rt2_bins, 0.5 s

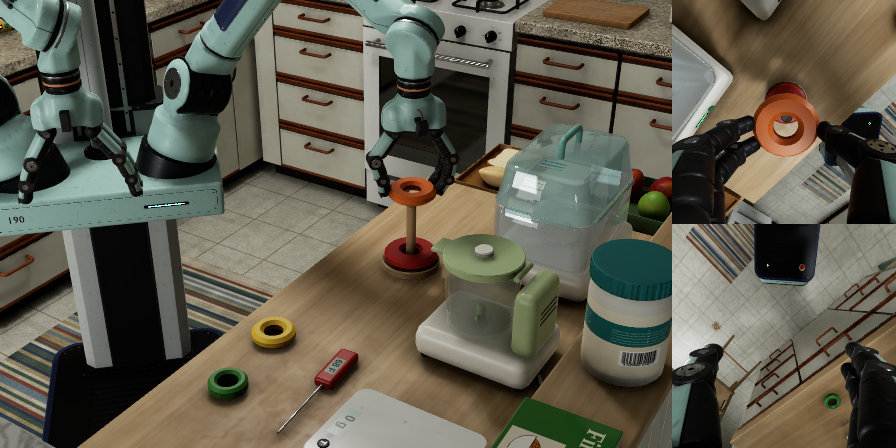R 532 19 240, 0 0 -100, 0 100 0, 152, tips 0 -92 177, 15 90 178, -15 90 178. L 513 599 169, 0 0 -100, 0 -100 0, 75, tips 0 53 177, 15 -46 179, -15 -43 178. Camera 1975 209 939, -86 14 -49, 18 98 -3

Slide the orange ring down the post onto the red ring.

0 128 128 128 128 128 128 0 128 128 128 128 128 128 128 128 128 132 126 127 128 128 128 155 128 128 128 128 128 128 128 128 128
